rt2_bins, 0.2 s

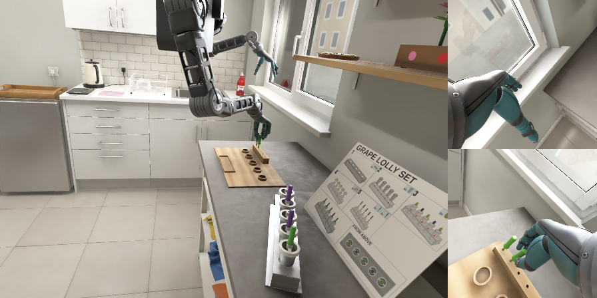R 342 159 100, 1 0 -100, 71 70 0, 16, tips 15 30 124, 24 61 125, 6 61 125, -10 40 66. L 323 499 383, 0 0 -100, -100 0 0, 96, tips 15 12 123, 21 -106 124, 4 -106 125, -13 -107 122. Base. Camera 334 -1195 553, -12 92 -37, 98 16 8

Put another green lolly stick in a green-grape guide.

0 127 128 125 128 128 128 234 128 129 128 128 126 128 128 126 128 128 128 128 128 128 128 128 128 128 0 128 128 128 128 128 128 128 128 128 128 128 128 128 128 128
